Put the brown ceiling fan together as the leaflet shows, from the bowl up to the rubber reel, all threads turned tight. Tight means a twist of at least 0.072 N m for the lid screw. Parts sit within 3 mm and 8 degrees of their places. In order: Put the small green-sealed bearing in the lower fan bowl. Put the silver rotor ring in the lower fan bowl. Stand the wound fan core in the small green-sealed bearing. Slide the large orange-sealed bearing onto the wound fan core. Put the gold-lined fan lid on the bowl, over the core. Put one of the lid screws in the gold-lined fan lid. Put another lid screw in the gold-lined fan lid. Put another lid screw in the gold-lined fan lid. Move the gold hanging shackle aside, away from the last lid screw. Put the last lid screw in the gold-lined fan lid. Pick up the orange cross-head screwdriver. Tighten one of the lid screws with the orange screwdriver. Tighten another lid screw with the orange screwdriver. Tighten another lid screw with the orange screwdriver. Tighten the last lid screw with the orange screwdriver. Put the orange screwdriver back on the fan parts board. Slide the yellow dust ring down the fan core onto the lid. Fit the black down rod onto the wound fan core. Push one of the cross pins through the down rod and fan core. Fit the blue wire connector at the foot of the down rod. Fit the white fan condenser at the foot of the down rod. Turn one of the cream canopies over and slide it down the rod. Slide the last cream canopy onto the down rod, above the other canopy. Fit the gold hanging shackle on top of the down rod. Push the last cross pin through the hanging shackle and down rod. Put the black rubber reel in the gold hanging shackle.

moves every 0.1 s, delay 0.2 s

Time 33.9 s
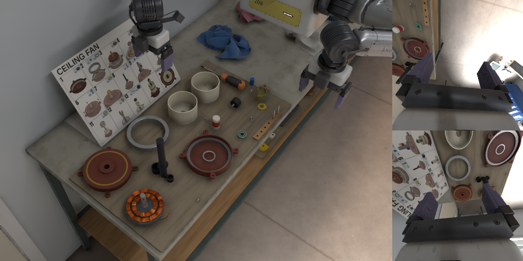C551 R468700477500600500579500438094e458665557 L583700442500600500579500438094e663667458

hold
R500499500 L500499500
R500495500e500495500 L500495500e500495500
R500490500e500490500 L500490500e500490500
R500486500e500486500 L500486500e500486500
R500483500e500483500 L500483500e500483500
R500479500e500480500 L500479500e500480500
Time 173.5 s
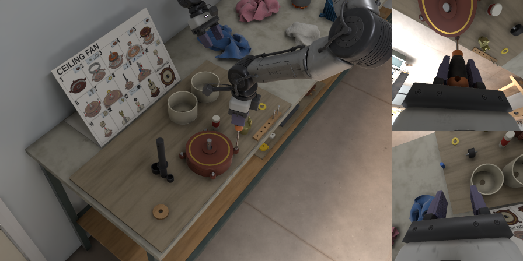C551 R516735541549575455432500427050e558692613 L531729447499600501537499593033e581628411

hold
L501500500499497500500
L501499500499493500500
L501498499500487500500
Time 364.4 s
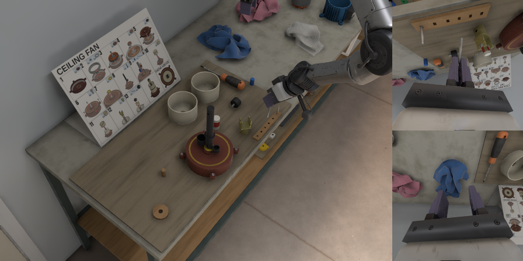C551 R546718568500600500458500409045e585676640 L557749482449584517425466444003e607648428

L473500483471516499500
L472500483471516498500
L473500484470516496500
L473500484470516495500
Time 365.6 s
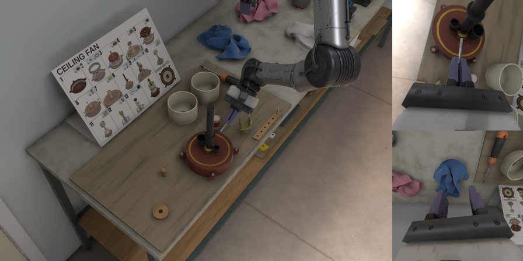C551 R546718568500600500458500409045e585676640 L524752460453569444418491557003e580667435

L495506494
L497504497
L499501499500500500500
L500500500
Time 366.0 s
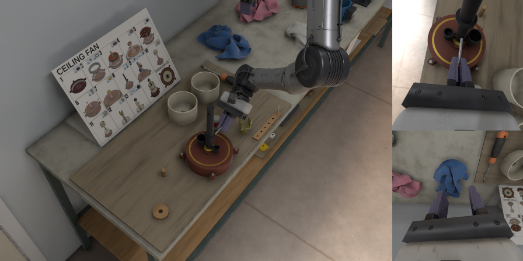C551 R546718568500600500458500409045e585676640 L520755457454564439421500561003e576669437

hold
hold
L499504499500500500508
L499508498501500500500
L497506497
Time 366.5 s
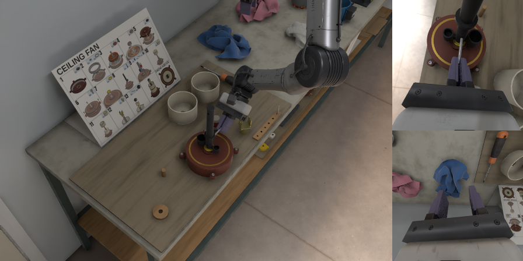C551 R546718568500600500458500409045e585676640 L519756456454564439421500561003e576669437

L497503495
L496501495
L497500496500500500508
L497499497
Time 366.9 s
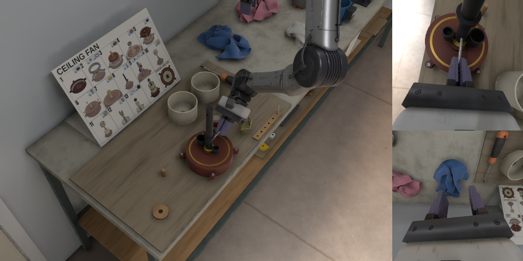C551 R546718568500600500458500409045e585676640 L518758455454565440421500561004e575670438

hold
hold
hold
hold
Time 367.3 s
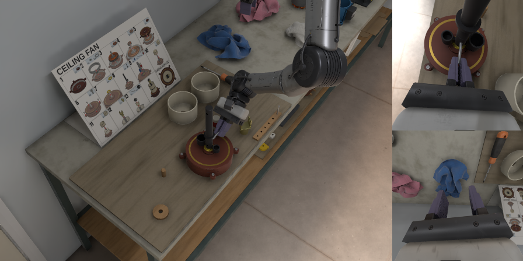C551 R546718568500600500458500409045e585676640 L517758454454565440421500561004e575670438

L499500497
L496500495
L494500492
L493500492
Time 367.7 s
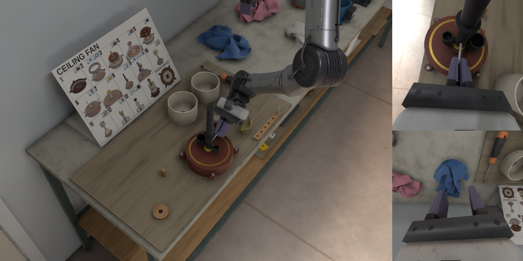C551 R546718568500600500458500409045e585676640 L517758453454565440421500561004e575669437

L494500492
L494500493
L496500495
L498499497
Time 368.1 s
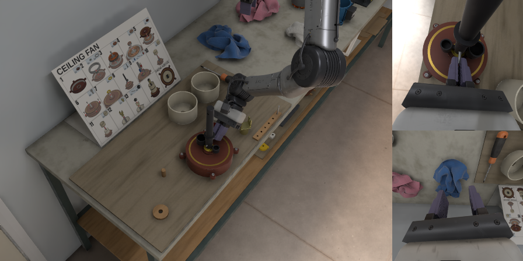C551 R546718568500600500458500409045e585676640 L514758450454565440421500561004e574669437

hold
hold
L500500499500500500510
hold
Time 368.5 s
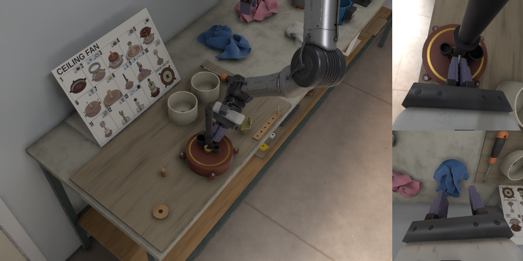C551 R546718568500600500458500409045e585676640 L514758449454565440421500561004e573668436

L500500500
hold
hold
hold
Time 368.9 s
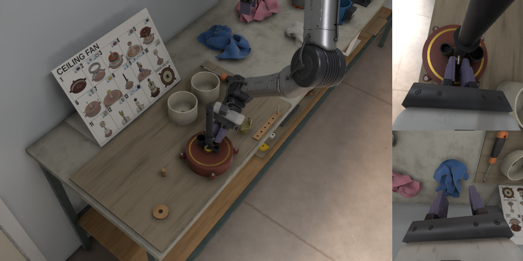C551 R546718568500600500458500409045e585676640 L513758449454565440421500561014e573668436

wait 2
L504499505
L508497510
L511494516503499500500
L513490522507497499500
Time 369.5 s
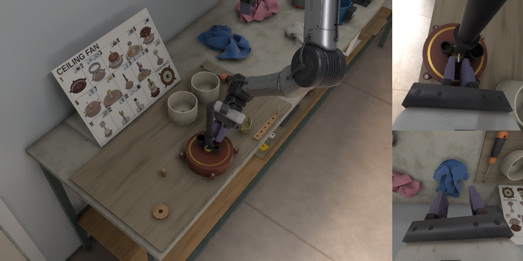C551 R546718568500600500458500409045e585676640 L515758450454565440421500561014e574668436

L518489533514494499500
L522491544522492498516
L525494551526490497500e510498499
L525496552526489496500
